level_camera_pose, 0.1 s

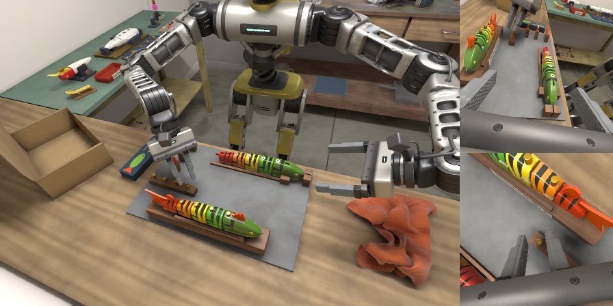R -155 512 406, 22 88 -41, -87 0 -48, 26. L 184 432 352, -82 39 42, 45 0 89, 110. Base. Camera 595, -5 72 69, 100 7 0
R461628351522588459413500452026 L546608338418539542545500589110 B500500500

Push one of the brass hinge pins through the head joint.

R461628352522588459412499452026 L548607337418538543546500589110
